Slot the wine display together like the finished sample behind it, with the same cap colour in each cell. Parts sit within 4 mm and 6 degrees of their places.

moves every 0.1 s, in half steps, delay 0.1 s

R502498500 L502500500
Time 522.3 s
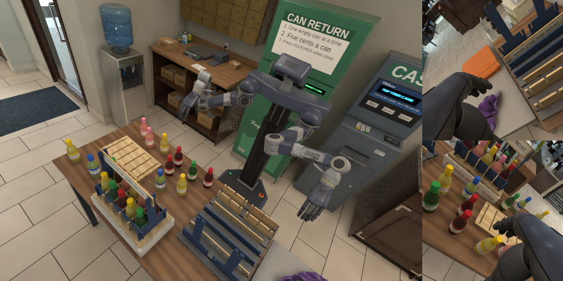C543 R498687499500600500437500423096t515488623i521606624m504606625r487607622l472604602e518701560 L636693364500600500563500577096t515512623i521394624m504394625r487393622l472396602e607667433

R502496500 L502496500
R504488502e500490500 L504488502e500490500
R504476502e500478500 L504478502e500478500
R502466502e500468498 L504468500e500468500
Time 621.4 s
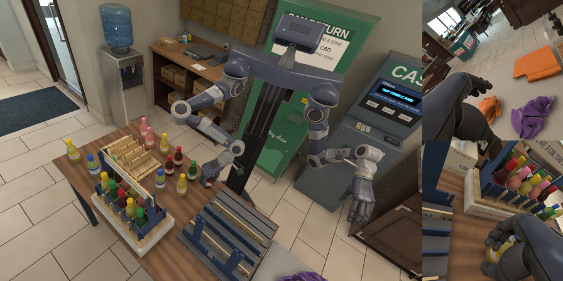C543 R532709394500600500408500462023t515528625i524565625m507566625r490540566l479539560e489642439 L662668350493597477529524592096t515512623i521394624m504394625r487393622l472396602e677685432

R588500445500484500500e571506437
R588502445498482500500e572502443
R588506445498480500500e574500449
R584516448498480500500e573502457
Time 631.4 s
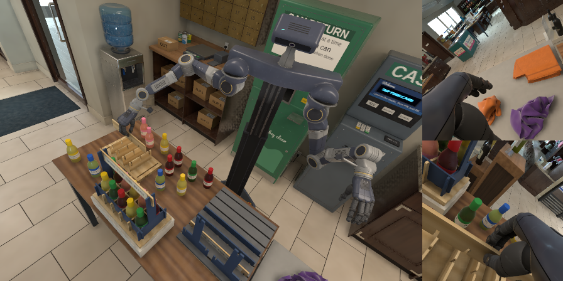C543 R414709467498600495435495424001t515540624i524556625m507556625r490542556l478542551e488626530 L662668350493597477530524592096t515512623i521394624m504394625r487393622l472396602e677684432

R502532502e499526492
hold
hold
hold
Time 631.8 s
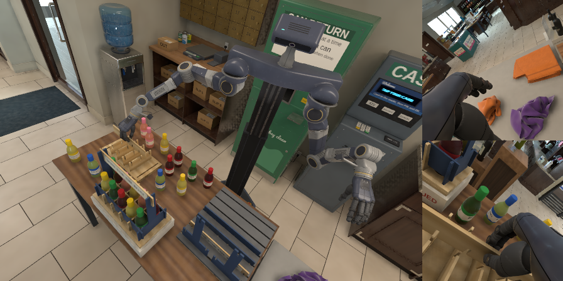C543 R414718467498600495435495424001t515540624i524556625m507556625r490543556l478542551e488633529 L662668350493597477530524592096t515512623i521394624m504394625r487393622l472396602e677684432

hold
hold
R504498500
R506496499
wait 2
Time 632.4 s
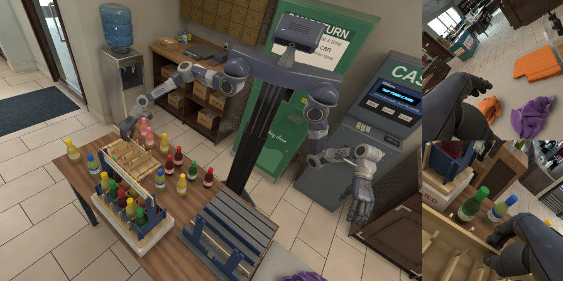C543 R414718467497600496435495424001t515540624i524556625m507556625r490543556l478542551e488633529 L662668350493597477529524592096t515512623i521394624m504394625r487393622l472396602e677685432

R504498502
hold
hold
R502508500
R502522498500498502500
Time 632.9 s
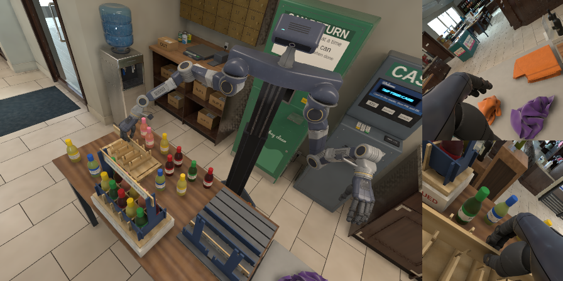C543 R414718467497600496435495424001t515540624i524556625m507556625r490543556l478542551e488633529 L662668350493597477529524592096t515512623i521394624m504394625r487393622l472396602e677685432

R504528498
R502524502
R502520502
R504518502
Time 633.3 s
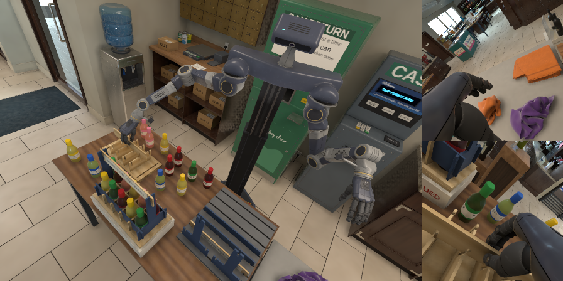C543 R414724467497600495436495423001t515540624i524556625m507556625r490543556l478542551e488638528 L662668350493597477529524592096t515512623i521394624m504394625r487393622l472396602e677685432

R504516502
R502518500
R502512500
hold
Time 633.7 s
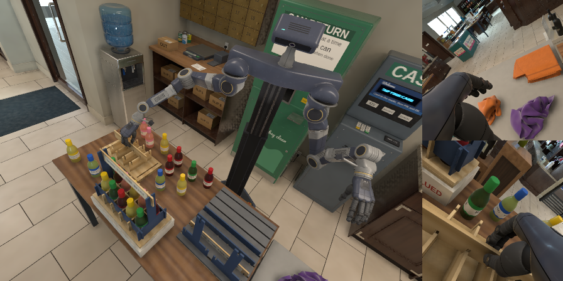C543 R414729467497600495436495423001t515540624i524556625m507556625r490543556l478542551e489642526 L662668350493597477529524592096t515512623i521394624m504394625r487393622l472396602e677685432

hold
hold
R502500502500502502500
R502504502
R502508500t503520492m498488494e498504496
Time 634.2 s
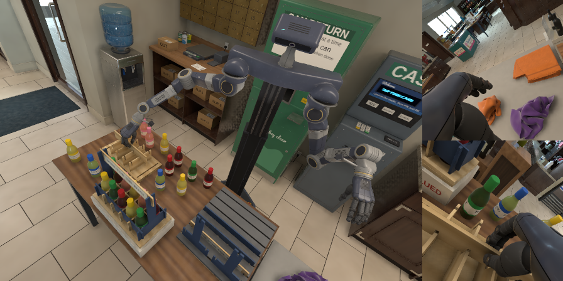C543 R414729467496600496436494424001t515540624i524556625m507556625r490543556l478542551e489642526 L662668350493597477529524592096t515512623i521394624m504394625r487393622l472396602e677685432

R502512500e499506494
R502514502e501510494
R502514502e501512494
R502512500
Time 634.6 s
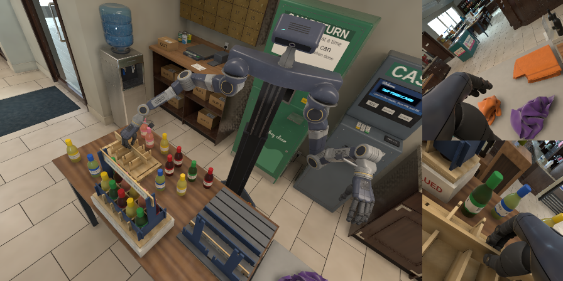C543 R414733467496600496435494424001t515540624i524556625m507556625r490543556l478542551e489644525 L662668350493597477529524592096t515512623i521394624m504394625r487393622l472396602e677684432

R502512500
hold
hold
hold
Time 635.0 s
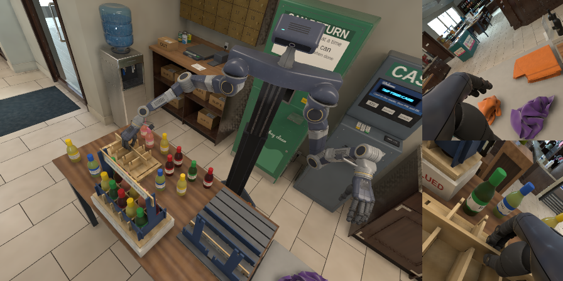C543 R414735467496600495436494424001t515540624i524556625m507556625r490543556l478542551e489646524 L662668350493597477529524592096t515512623i521394624m504394625r487393622l472396602e677685432

R502510502
R502522504
R502524502
R502518502
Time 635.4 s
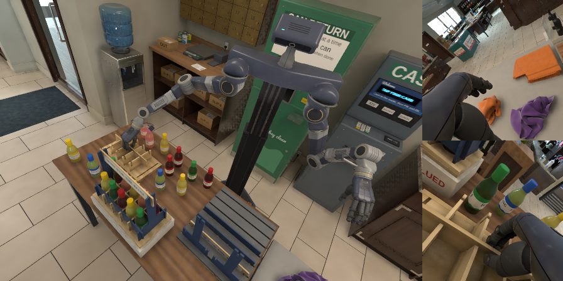C543 R414738467496600495435494424001t515540624i524556625m507556625r490543556l478542551e489649523 L662668350493597477529524592096t515512623i521394624m504394625r487393622l472396602e677685432

R502510500
hold
hold
hold
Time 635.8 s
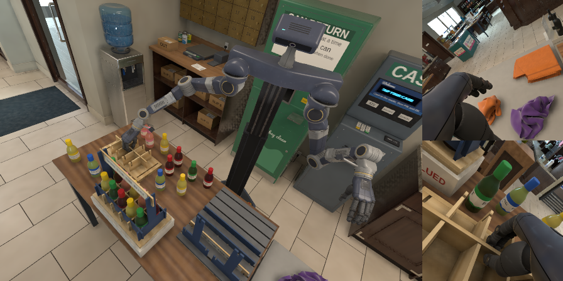C543 R414740467496600495435494424000t515540624i524555625m507556625r490543556l478542551e490651521 L662668350493597477529524592096t515512623i521394624m504394625r487393622l472396602e677685432

Rt502515494i499493497m499491495
Rt501505498i500498499m500497498
Rt500499500i500501500m500501500
R504500502t500498500i500502500m500502500
R504484502t500497500i500504500m500503500
R504460504t500496500i500504500m500504500
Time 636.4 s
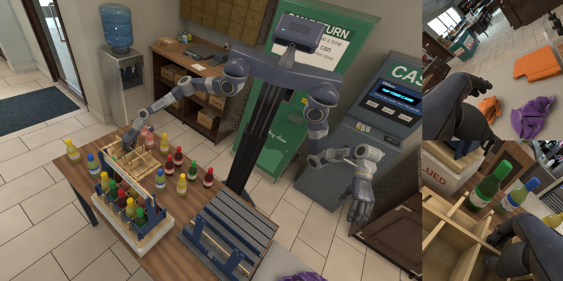C543 R414740467496600496435494424005t515538625i524557625m507558625r490543556l478542551e490651522 L662668350493597477529524592096t515512623i521394624m504394625r487393622l472396602e677685432

R503432506498498498500t500490500i500509500m500509500r500498504l500500503e489446525
R506416505497498494500t500492500i500506500m499507500l500499503
R506406497495498491500r500498507l501498506
R512408483493496487500l500499503
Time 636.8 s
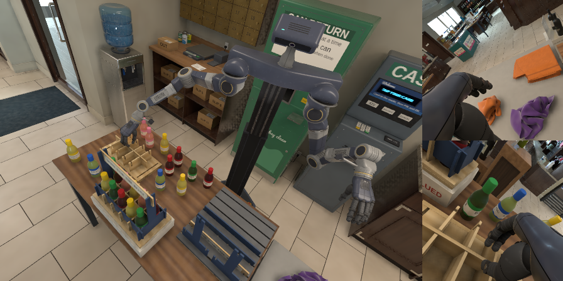C543 R415724467499600494436495423021t515529625i524565625m507565625r490541559l478541554e489641527 L662668350493597477529524592096t515512623i521394624m504394625r487393622l472396602e677685432

R529434455491496487500r500500504l500500503e486450501
R545466430493496489500r500500502l500500502
R555488417495496491500r500500502
R557496413495498491500r500500502
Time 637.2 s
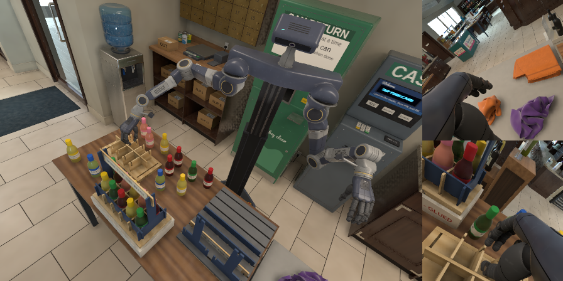C543 R422712455508599489438496422022t515528624i524565625m506566625r490541564l478540558e486629528 L662668350493597477529524592096t515512623i521394624m504394625r487393622l472396602e677685432

R557498415495498493500l500500501e473474467
R555498415495498493500 Le500500500
R555498415495498491500
R557498415495498493500l501499501
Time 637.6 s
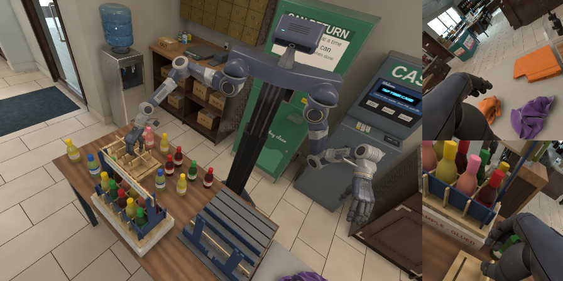C543 R435712436514598486439497421022t515528624i524565625m506566625r490541566l478540559e481624521 L662668350493597477529524592096t515512623i521394624m504394625r487393622l472396602e677685432

R561498418495498493500
R563496420495498491500
R566498422495498491500
R570498427495496491500
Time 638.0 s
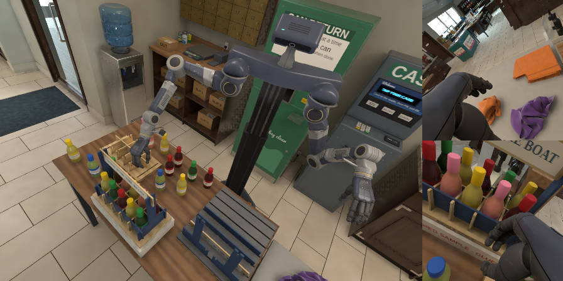C543 R448712417520596482440498420022t515528624i524565625m506566625r490541566l479539560e475618508 L662668350493597477529524592096t515512623i521394624m504394625r487393622l472396602e677685432

R573498431495496491500
R577498434495498491500
R579498438493498491500
R583498440493496491500
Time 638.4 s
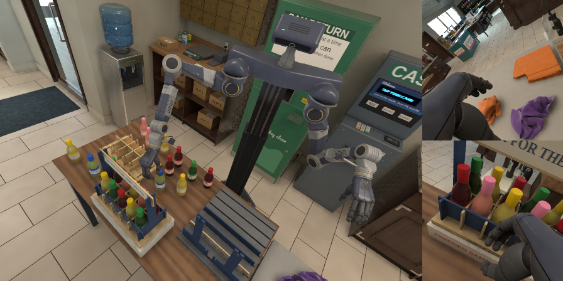C543 R465712401527594479442499419022t515528624i524565625m506566625r490541566l479539560e471611491 L662668350493597477529524592096t515512623i521394624m504394625r487393622l472396602e677685432

R586498445493496489500e504484420
R588498449493498489500e510486421
R587500451495498489500e514490421
R589500451495496489500e516498427
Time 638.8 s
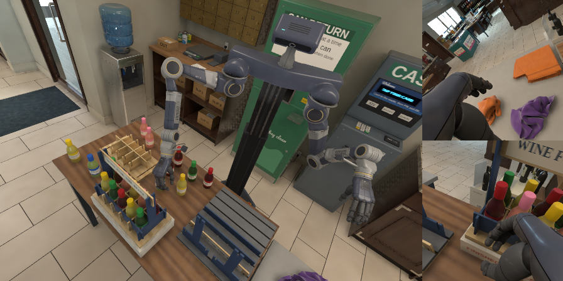C543 R484712388535590475443499418022t515528624i524565625m506566625r490541566l479539560e472606472 L662668350493597477529524592096t515512623i521394624m504394625r487393622l472396602e677685432

R589498451493496489500e517504431
R589500453493496489500e521508432
R583500456493498491500e522510438
R577498460493498491500
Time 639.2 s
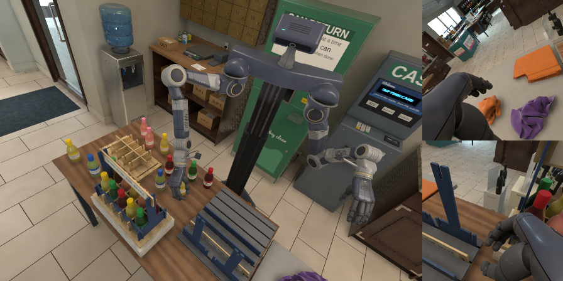C543 R504712377543586472446500416022t515528624i524565625m506566625r490541566l479539560e477606456 L662668350493597477529524592096t515512623i521394624m504394625r487393622l472396602e677685432

R559498470495498493500
R538498480496498496500
R519500492
hold
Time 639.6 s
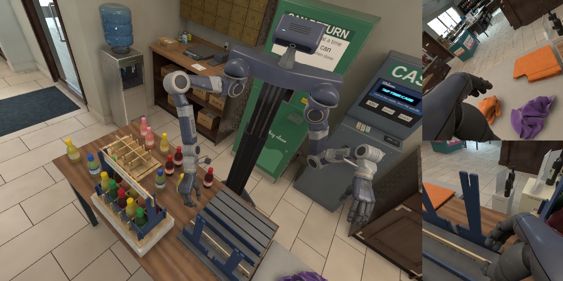C543 R515712371547583470447500415022t515528624i524565625m506566625r490541566l479539560e481608447 L662668350493597477529524592096t515512623i521394624m504394625r487393622l472396602e677685432

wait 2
R500498502
hold
R500498502
R498498504
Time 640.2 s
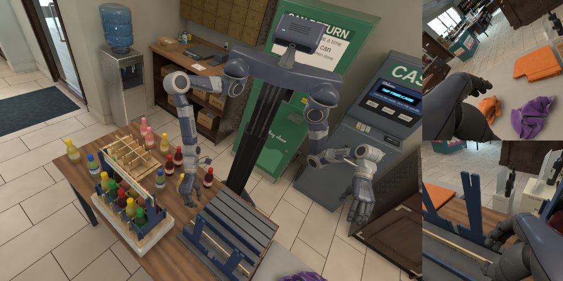C543 R516712371547583470447500415022t515528624i524565625m506566625r490541566l479539560e481608447 L662668350493597477529524592096t515512623i521394624m504394625r487393622l472396602e677685432

hold
hold
hold
B502498495
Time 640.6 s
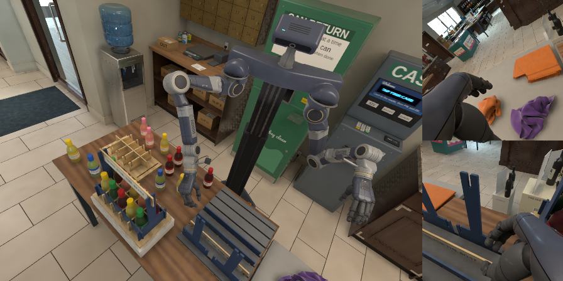C543 R516712371547583470447500415022t515528624i524565625m506566625r490541566l479539560e481608447 L662668350493597477529524592096t515512623i521394624m504394625r487393622l472396602e677685432

B505491481
B510481464
B513475452
B513475451
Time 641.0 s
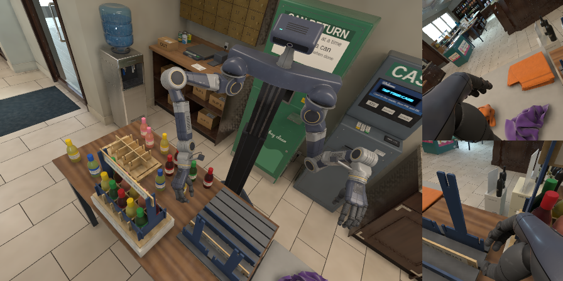C543 R507711375545583468442499418022t515528624i524565625m506566625r490541566l479539560e474608453 L652669346490597478534524591096t515512623i521394624m504394625r487393622l472396602e669685427

B510479460
B506488478
hold
hold
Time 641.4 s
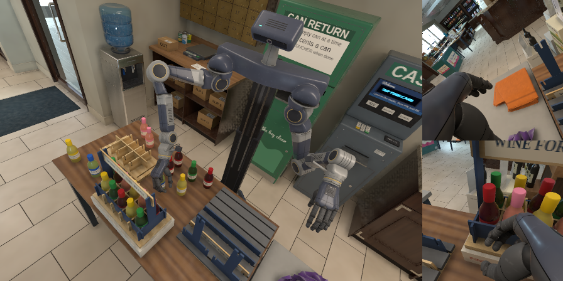C543 R480713387542582462433500426022t515528624i524565625m506566625r490541566l479539560e461608468 L620667341490597478546524586096t515512623i521394624m504394625r487393622l472396602e652685419

hold
hold
hold
hold
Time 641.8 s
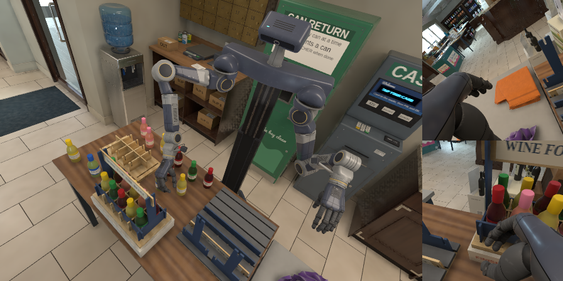C543 R485711386541583462433499426022t515528624i524565625m506566625r490541566l479539560e462608467 L626668340488597479545524586096t515512623i521394624m504394625r487393622l472396602e653685419

hold
hold
hold
R506498499
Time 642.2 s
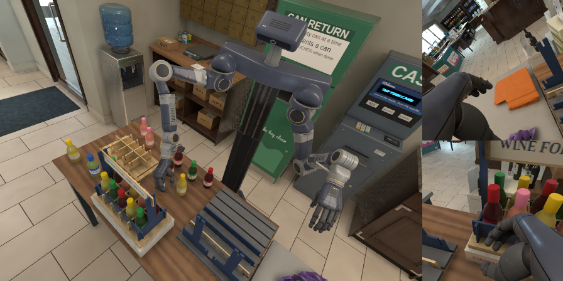C543 R483712386541583462433500426022t515528624i524565625m506566625r490541566l479539560e462608468 L623668340489597479545524586096t515512623i521394624m504394625r487393622l472396602e653685419

R512500485498500498500
R521500468
R535500449496498496500
R549500433495498493500
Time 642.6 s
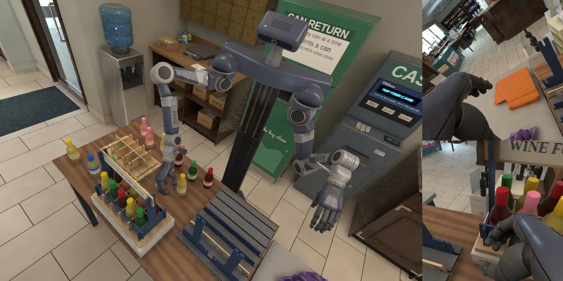C543 R487712381543582462433500425022t515528624i524565625m506566625r490541566l479539560e463609464 L624668340489597479545524586096t515512623i521394624m504394625r487393622l472396602e653685419

R558500424493498493500
R561498420493498493500
R559498420493498493500
R558500422493498493500
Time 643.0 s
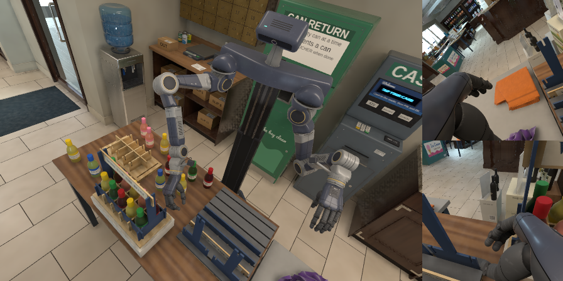C543 R499712363548577459435500424022t515528624i524565625m506566625r490541566l479539560e469614451 L624668340489597479545524586096t515512623i521394624m504394625r487393622l472396602e653685419

R552512429493498491500
R542522440493498491500
R526532466494498495500
R509532491494500497500
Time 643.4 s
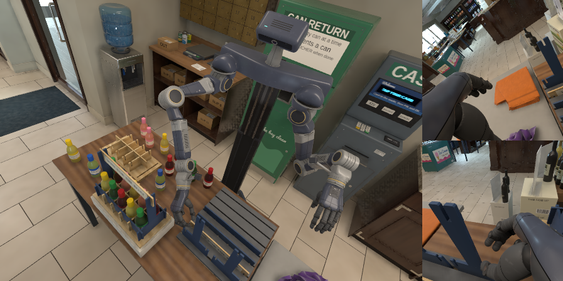C543 R510715348554572456436500423022t515528624i524565625m506566625r490541566l479539560e476624442 L624668340489597479545524586096t515512623i521394624m504394625r487393622l472396602e653685419

R500520502496500498500
hold
hold
hold
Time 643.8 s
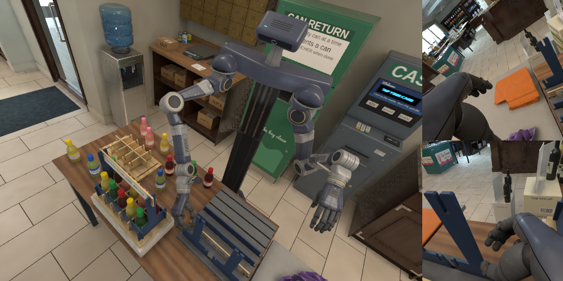C543 R511719347554571455437500423022t515528624i524565625m506566625r490541566l479539560e477632443 L624668340489597479545524586096t515512623i521394624m504394625r487393622l472396602e653685419

hold
hold
R498500504
R497500506
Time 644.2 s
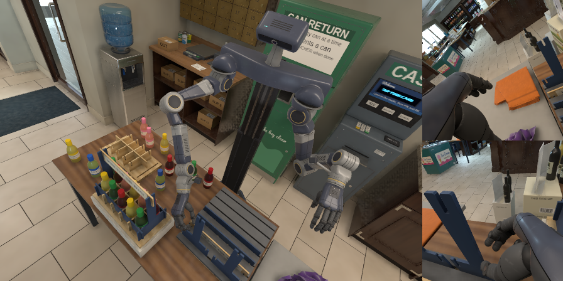C543 R511719347554571455437500423022t515528624i524565625m506566625r490541566l479539560e476632443 L624668340489597479545524586096t515512623i521394624m504394625r487393622l472396602e653685419

hold
hold
hold
R506508497
R515520489
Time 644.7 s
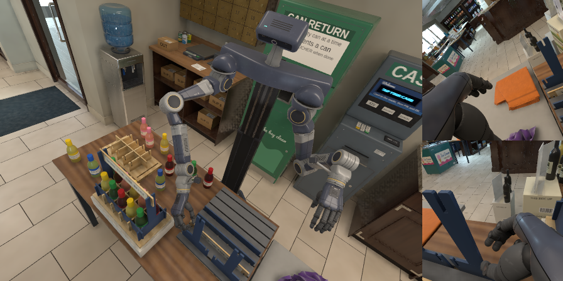C543 R510719348554571455437500423022t515528624i524565625m506566625r490541566l479539560e476632443 L624668340489597479545524586096t515512623i521394624m504394625r487393622l472396602e653685419

R522528484
R522532480502502500500
R524532480
R524530482500500500500
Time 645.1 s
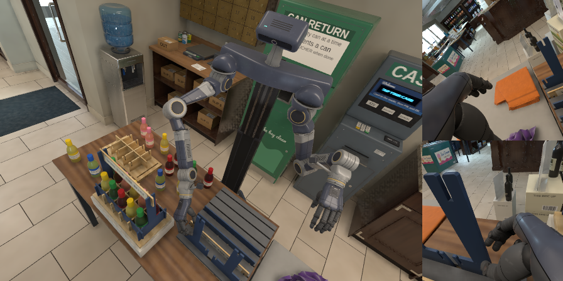C543 R515726344554571455436500423022t515528624i524565625m506566625r490541566l479539560e481638440 L624668340489597479545524586096t515512623i521394624m504394625r487393622l472396602e653685419

R519524488
R515516491
R507508495
hold
